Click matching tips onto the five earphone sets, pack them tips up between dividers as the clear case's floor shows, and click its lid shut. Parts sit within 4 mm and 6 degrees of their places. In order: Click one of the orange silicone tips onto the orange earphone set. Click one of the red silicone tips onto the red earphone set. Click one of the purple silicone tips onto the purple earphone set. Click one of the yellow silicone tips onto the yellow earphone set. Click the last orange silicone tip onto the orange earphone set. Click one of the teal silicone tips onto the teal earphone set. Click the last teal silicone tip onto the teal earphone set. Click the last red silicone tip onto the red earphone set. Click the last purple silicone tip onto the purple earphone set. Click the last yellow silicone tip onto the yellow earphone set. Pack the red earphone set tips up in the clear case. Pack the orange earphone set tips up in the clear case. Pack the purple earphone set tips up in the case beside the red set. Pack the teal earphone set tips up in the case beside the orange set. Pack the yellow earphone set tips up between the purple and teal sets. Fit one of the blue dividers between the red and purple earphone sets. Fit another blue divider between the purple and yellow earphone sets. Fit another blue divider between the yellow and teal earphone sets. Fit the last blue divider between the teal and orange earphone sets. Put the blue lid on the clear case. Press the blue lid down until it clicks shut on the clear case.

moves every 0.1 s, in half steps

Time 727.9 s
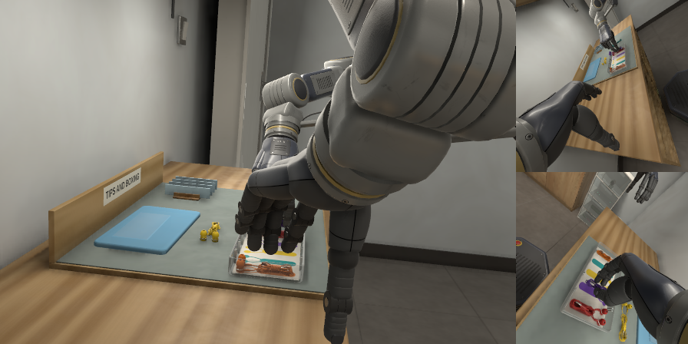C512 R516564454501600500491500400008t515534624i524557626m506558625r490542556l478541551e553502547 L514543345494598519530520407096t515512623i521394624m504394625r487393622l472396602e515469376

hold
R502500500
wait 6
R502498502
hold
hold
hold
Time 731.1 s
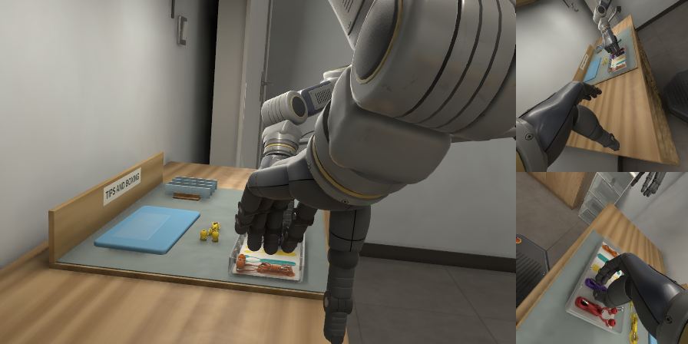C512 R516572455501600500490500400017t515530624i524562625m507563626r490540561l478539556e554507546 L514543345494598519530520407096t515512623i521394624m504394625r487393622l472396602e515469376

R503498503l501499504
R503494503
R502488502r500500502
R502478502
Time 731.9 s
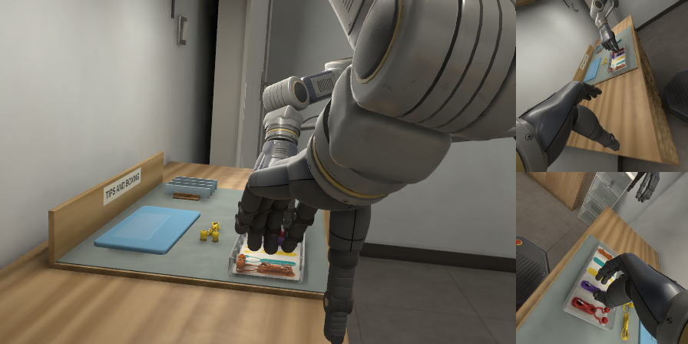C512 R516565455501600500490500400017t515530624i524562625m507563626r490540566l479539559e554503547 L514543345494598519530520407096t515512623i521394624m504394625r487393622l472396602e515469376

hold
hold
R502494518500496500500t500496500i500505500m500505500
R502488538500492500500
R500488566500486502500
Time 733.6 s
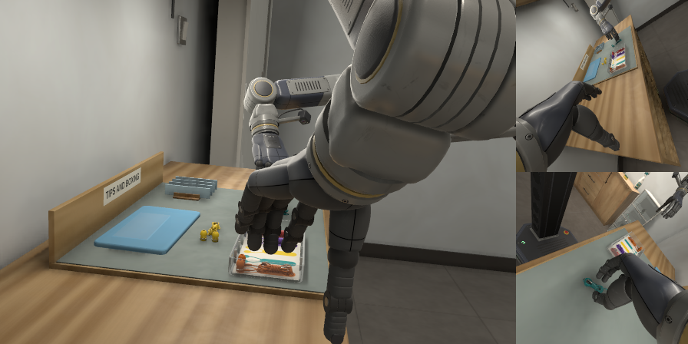C512 R515569503500600500530500405026t515526624i524567625m507568626r490540566l479539559e573507556 L514543345494598519530520407096t515512623i521394624m504394625r487393622l472396602e515469376

hold
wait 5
R503508497t500505500i500496500m500495500
R507516494t500506500i500495500m500494500
R505518497t500506500i500495500m500494500
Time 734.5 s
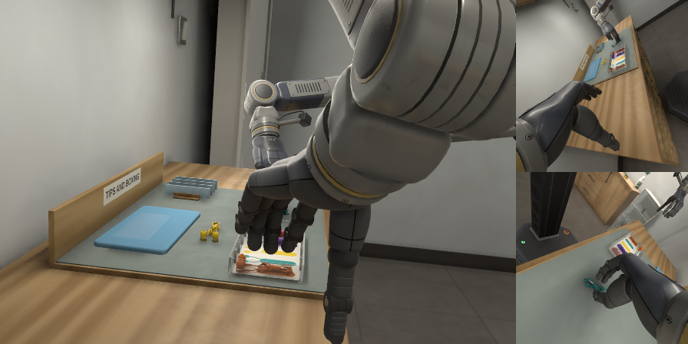C512 R516570502500600500530500405019t515530625i524564625m507564626r490540566l479539559e573508556 L514543345494598519530520407096t515512623i521394624m504394625r487393622l472396602e515469376

R504516499t500505500i500495500m500494500
R502512500t500504500i500495500m500494500
Rt500504500i500495500m500494500
Rt500501500i500499500m500498499
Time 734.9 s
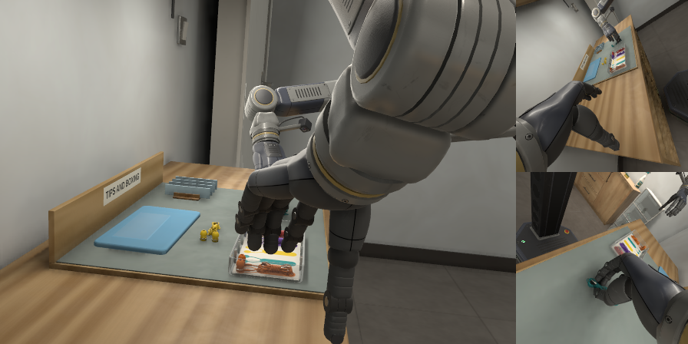C512 R516573502500600500530500405010t515533625i524559626m507558626r490540566l479539559e573510556 L514543345494598519530520407096t515512623i521394624m504394625r487393622l472396602e515469376

Rt500507498i499498499m499497498r500500499
Rt501513496i499496498m499495497r500500497l500501498
Rt501516494i499494497m499493496l501500497
Ri499493498r500500497l501500497
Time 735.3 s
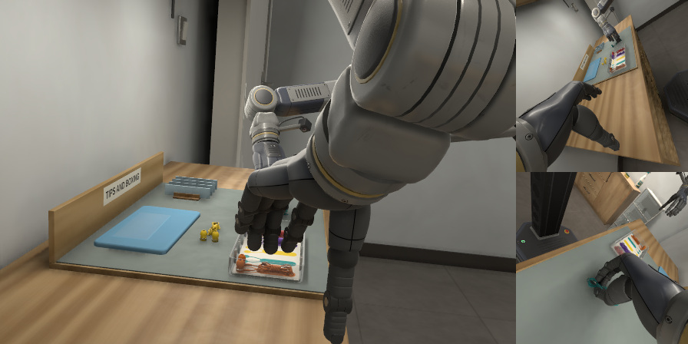C512 R516573502500600500530500405008t515535624i524559625m506558625r490540563l479539557e573509556 L514543345494598519530520407096t515512623i521394624m504394625r487393622l472396602e515469376

Rm500492497r500500497l501500497
R502494500r500500497
R502488500t501514496r500500497l500500498
R502482500r500500497l500500498
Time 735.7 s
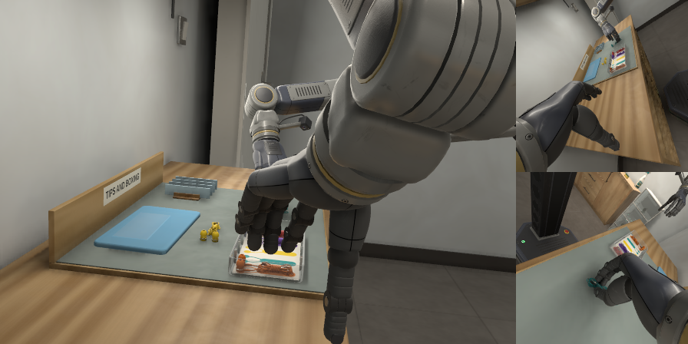C512 R516571502500600500530500405008t515535624i524559625m507558626r491540560l479539554e573509556 L514543345494598519530520407096t515512623i521394624m504394625r487393622l472396602e515469376

R502478500e497484503
R502484500
Rm499492496r499501498l500501499
hold
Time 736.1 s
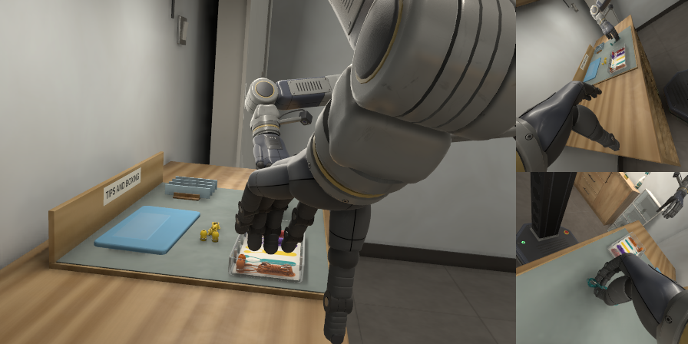C512 R516569502500600500530500405008t515535624i524559625m507558626r490540558l479540552e573507557 L514543345494598519530520407096t515512623i521394624m504394625r487393622l472396602e515469376

hold
R502490481500502500500r500502499l500501499
R501478457500506500500
R500468426500510500500e476488493
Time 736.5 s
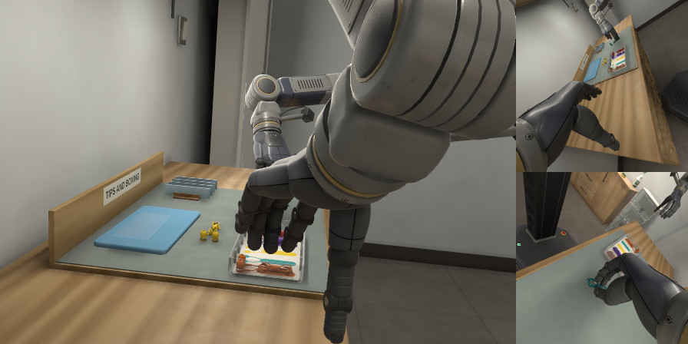C512 R516566496500600500527500404008t515535624i524559625m507558626r490542556l478541551e572507556 L514543345494598519530520407096t515512623i521394624m504394625r487393622l472396602e515469376

R498466400500514500500e462484488
R499478384500518500500e452494480
R500490379500520500500e447498475
R499498377498522502500e439496466
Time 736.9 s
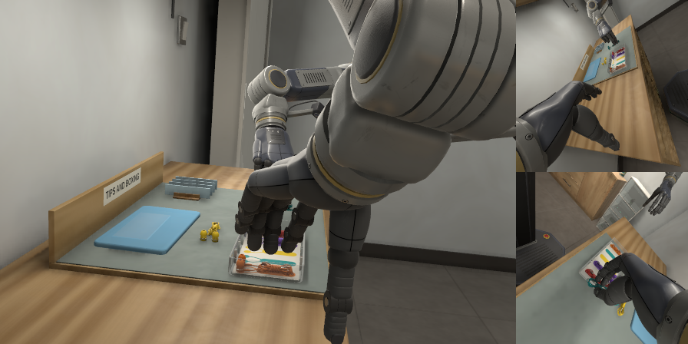C512 R515562471501600501514501401008t515535624i524559625m507558626r490542556l478541551e562504552 L514544345494598519530520407096t515512623i521394624m504394625r487393622l472396602e515469376

R499500377498522502500e434492459
R500500379498520500500e427490449
R499502385500518500500e428488444
R498506400500516500500e436490443
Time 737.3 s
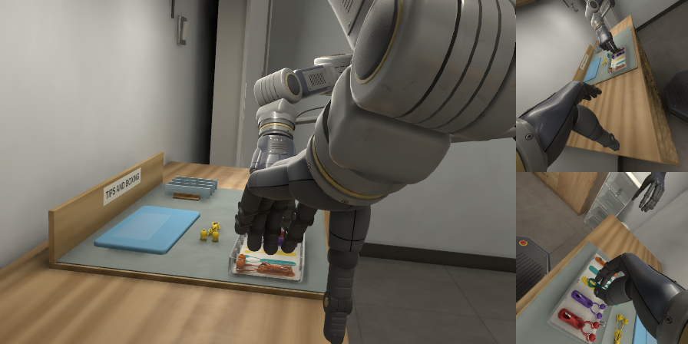C512 R515563445501600501499501400008t515535624i524559625m507558626r490542556l478541551e547501541 L514544345494598519530520407096t515512623i521394624m504394625r487393622l472396602e515469376

R499508420498512502500e449492446
R500506445498508502500
R501504467498506502500
R501502485
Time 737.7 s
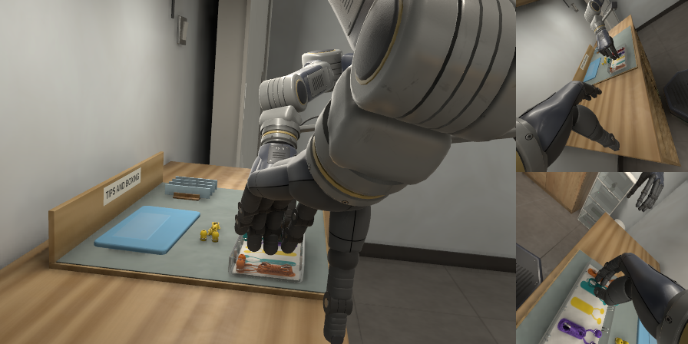C512 R515564434500600500493500400008t515535624i524559625m507558626r490542556l478541551e538500532 L514544345494598519530520407096t515512623i521394624m504394625r487393622l472396602e515469376

hold
R502500502500500500500
hold
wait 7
R502510500
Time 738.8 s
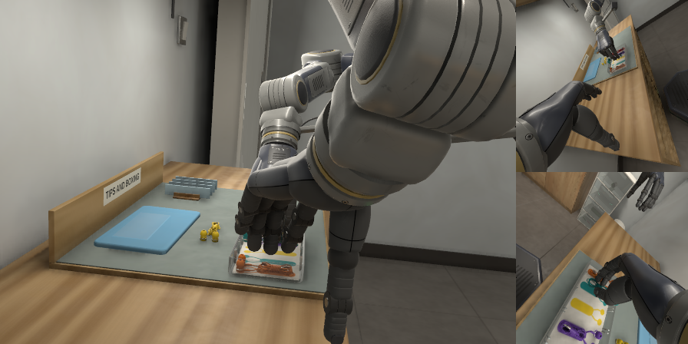C512 R515564434500600500493500400008t515535624i524559625m507558626r490542556l478541551e538500532 L514544345494598519530520407096t515512623i521394624m504394625r487393622l472396602e515469376

R502522500
R502528500
R500528500
R502522502
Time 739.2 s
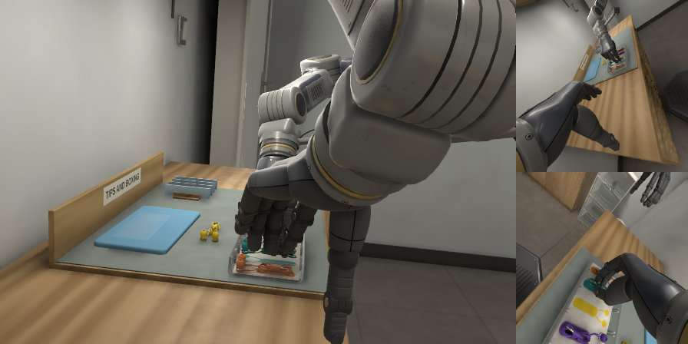C512 R514570433500600500493500400008t515535624i524559625m507558626r490542556l478541551e538504531 L514544345494598519530520407096t515512623i521394624m504394625r487393622l472396602e515469376

R502516502
hold
hold
hold
Rt501507498i499496499m499496499
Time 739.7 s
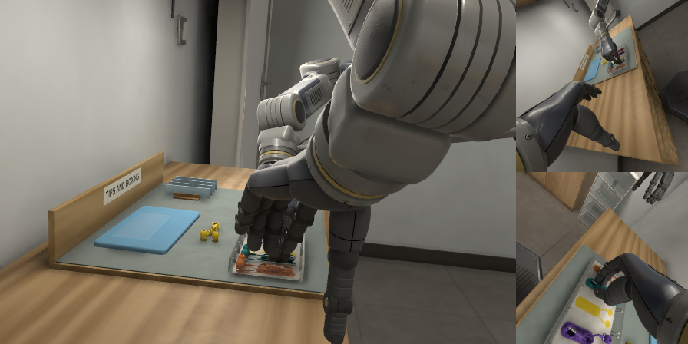C512 R514572433500600500493500400008t515535624i524559625m507558626r490542556l478541551e538505531 L514544345494598519530520407096t515512623i521394624m504394625r487393622l472396602e515469376

Rt500501500i500499500m500499500
Rt500498500i500502500m500501500
Rt500497500i500503500m500503500
Rt500497500i500504500m500504500
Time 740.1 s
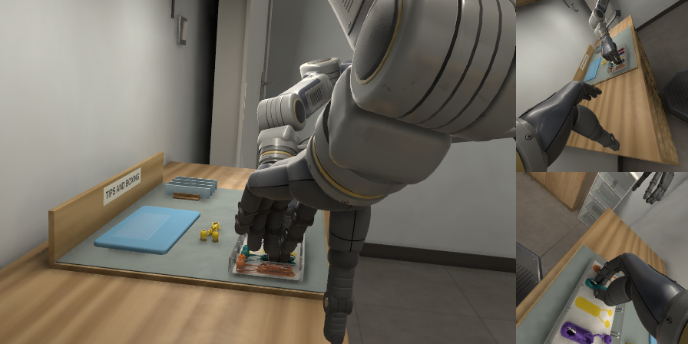C512 R514572433500600500493500400013t515532625i524561626m507559626r490542556l478541551e538505531 L514544345494598519530520407096t515512623i521394624m504394625r487393622l472396602e515469376

Rm500503500
Rt500499500i500501500m500503500r500499504l500500502
Rm500501499l500499503
Rr500497504l501497504
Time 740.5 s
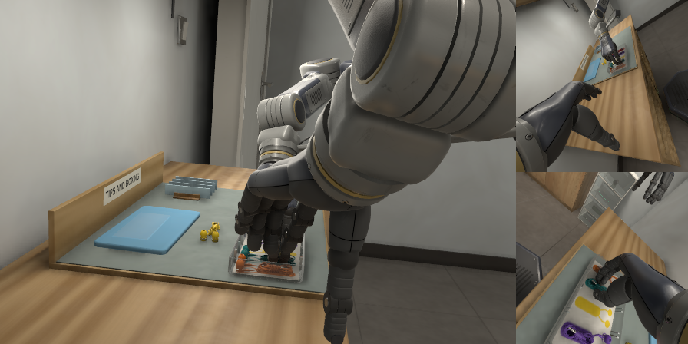C512 R514572433500600500493500400017t515531625i524563626m507563626r490541559l478541553e538505531 L514544345494598519530520407096t515512623i521394624m504394625r487393622l472396602e515469376

Rr500499505l501499505
hold
R502500502r500501503
R503500503r500500502l500500502
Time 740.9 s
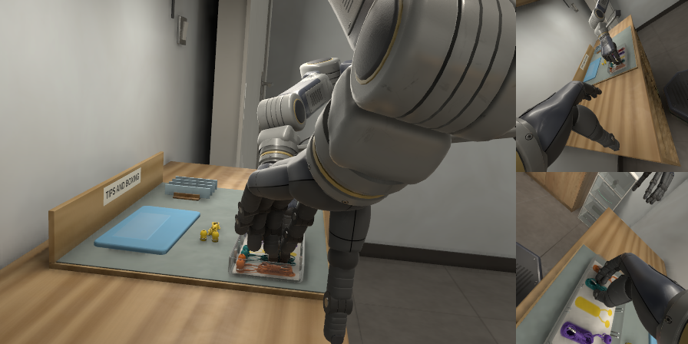C512 R514572433500600500493500400017t515531625i524563626m507563625r490540564l479540558e538505531 L514544345494598519530520407096t515512623i521394624m504394625r487393622l472396602e515469376

Rr500500502
R503494503e498492498
R502486502
R502476502
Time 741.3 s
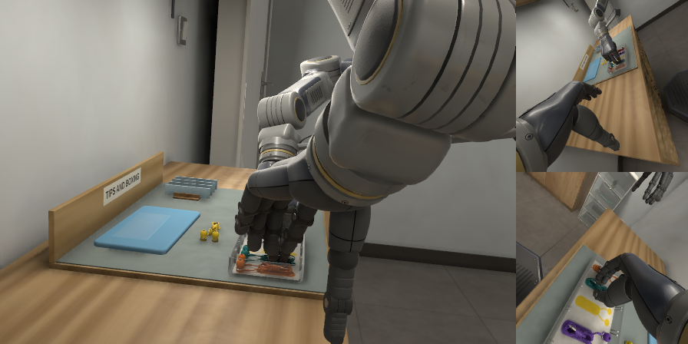C512 R514571434500600500493500400017t515531625i524563626m507563625r490540566l479539559e538504531 L514544345494598519530520407096t515512623i521394624m504394625r487393622l472396602e515469376

R502466502
R502470502
hold
R502496500
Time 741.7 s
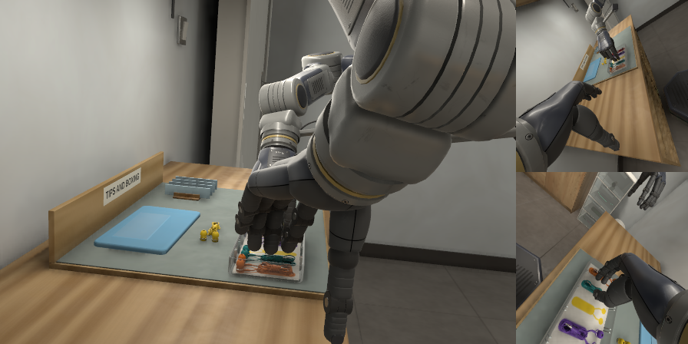C512 R515566434500600500493500400017t515531625i524563626m507563625r490540566l479539559e539501532 L514543345494598519530520407096t515512623i521394624m504394625r487393622l472396602e515469376

hold
hold
R491494514500490500500t500495500i500504500m500505500
R480490529500480500500
R467488544500466500500
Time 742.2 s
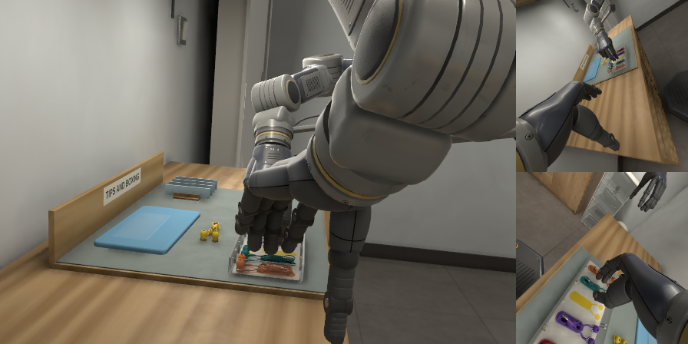C512 R512564437500600500501500400024t515527625i524566626m507566625r490540566l479539559e539503533 L514544345494598519530520407096t515512623i521394624m504394625r487393622l472396602e515469376

R459490554500452500500e499516494
R463494547500444500500e487510480
R473498535500442500500e476508464
R479498527500440500500e472502459
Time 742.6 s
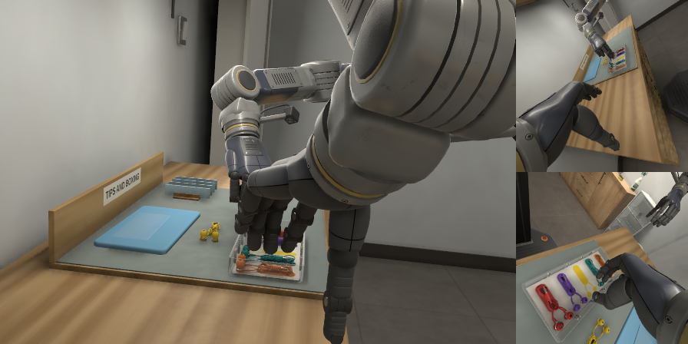C512 R504563447500600500539500408026t515526625i524567626m507568625r490540566l479539559e537506529 L514544345494598519530520407096t515512623i521394624m504394625r487393622l472396602e515469376

R481498527500440502500e469496454
R481500527500442502500e471496451
R479500527500442500500e469492445
R479500527500440500500e473488444
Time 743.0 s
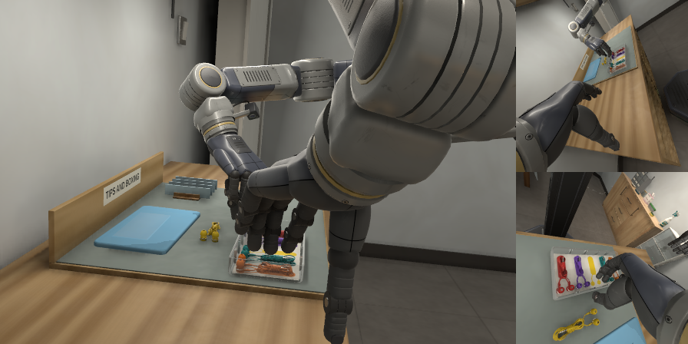C512 R499563452500600499575499434026t515526625i524567626m507568625r490540566l479539559e531505519 L514544345494598519530520407096t515512623i521394624m504394625r487393622l472396602e515469376

R479500527500440502500e472488441
R477506534502444502500e474490440
R472514539502448502500e482492445
R467520544500456502500e485494450
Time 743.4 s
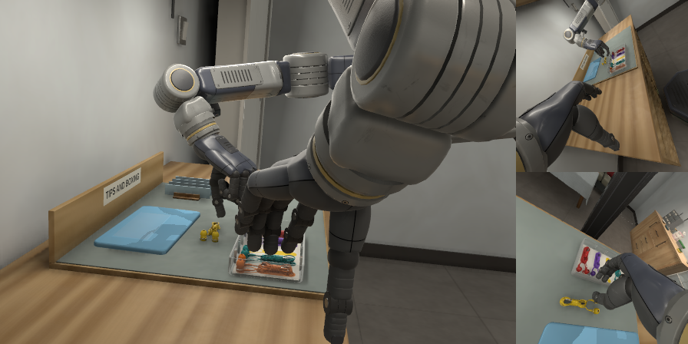C512 R493564459500600500596500471026t515526625i524567626m507568625r490540566l479539559e526502507 L514544345494598519530520407096t515512623i521394624m504394625r487393622l472396602e515469376

R467522544500464500500
R475518534500474500500
R486512521500484502500
R495506513500492502500
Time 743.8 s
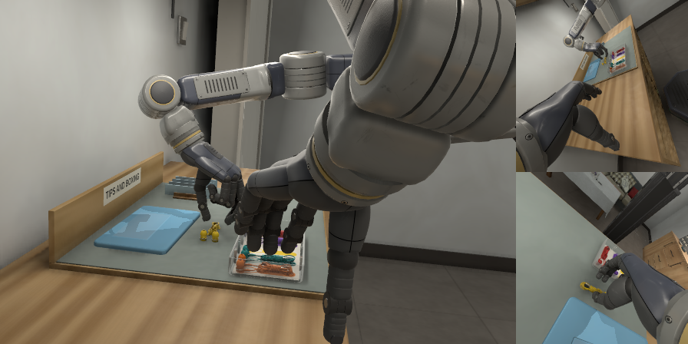C512 R487568467500600500600500491026t515526625i524567626m507568625r490540566l479539559e525503500 L514544345494598519530520407096t515512623i521394624m504394625r487393622l472396602e515469376

hold
hold
hold
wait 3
R500506500500496500500t500507500i500494500m500495500
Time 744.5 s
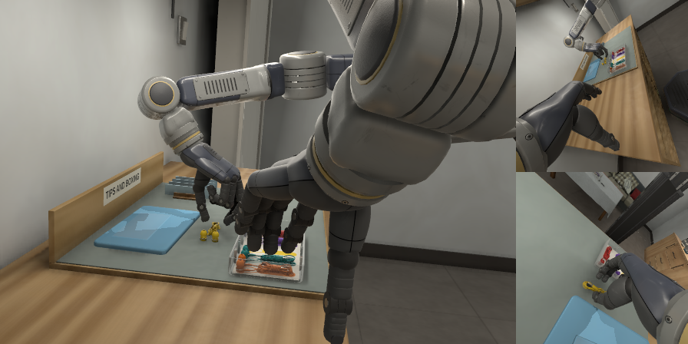C512 R487569467500600500600500493026t515526625i524567626m507568625r490540566l479539559e525503500 L514544345494598519530520407096t515512623i521394624m504394625r487393622l472396602e515469376

R498514500500494500500
R500518500t500507500i500494500m500495500
R502516502t500506500i500493500m500495500
R503510503t500505500i500494500m500495500
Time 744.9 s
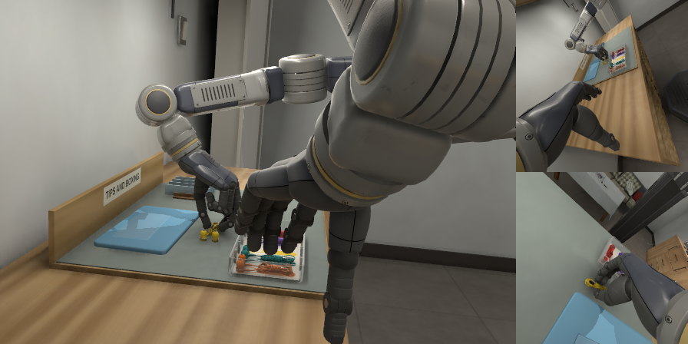C512 R486572467500600500600500495012t515534625i524560626m507562625r490540566l479539559e524505497 L514544345494598519530520407096t515512623i521394624m504394625r487393622l472396602e515469376

R502504502t500506500i500493500m500495500
Rt501505498i499497498m500499499
Rt501511496i499495498m499497498r500500498l500500499
Rt502516494i498493497m499495497r500500497l500500497
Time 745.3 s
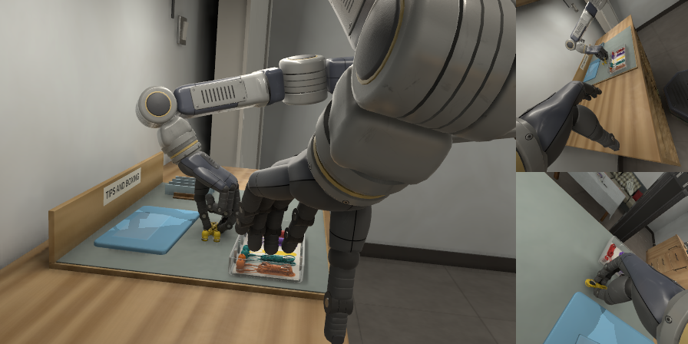C512 R486573467500600500600500495009t515534625i524558626m507560625r490540566l479539559e524505497 L514544345494598519530520407096t515512623i521394624m504394625r487393622l472396602e515469376

Rt502516494i499492497m499494497l501500497
Rt502515495r500500497
R504498501r500500497l501501498
R504494501l500500498
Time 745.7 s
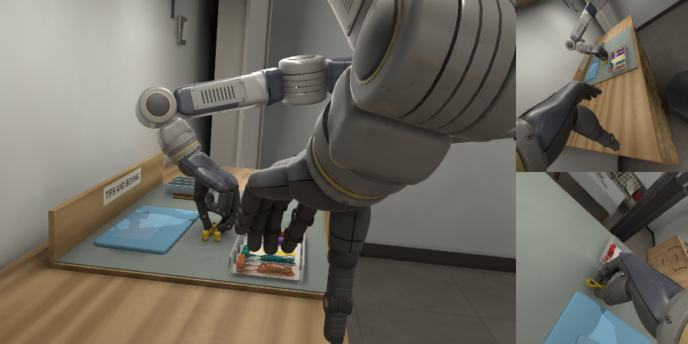C512 R486573467500600500600500495008t515535624i524557626m506560625r490540562l479539556e524505497 L514544345494598519530520407096t515512623i521394624m504394625r487393622l472396602e515469376

R502488502r500500497l500500498
R503482503l500500498
R505478503r500501497l500501498
R504484501
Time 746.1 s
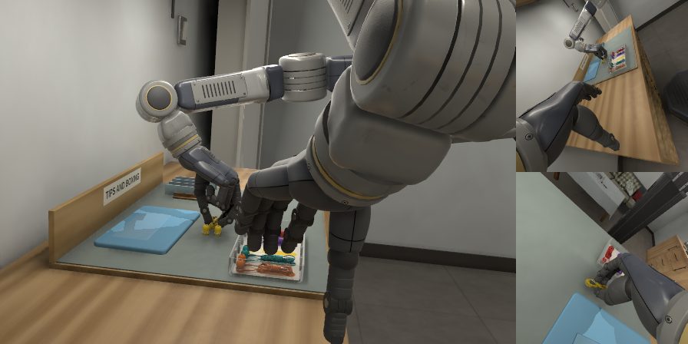C512 R486570467500600500600500495008t515535624i524557626m506560625r491540559l479540553e524503498 L514544345494598519530520407096t515512623i521394624m504394625r487393622l472396602e515469376

hold
Rr499501499l500501499
hold
R504498499
R516488490500510500500i498492497r500501499l500501499
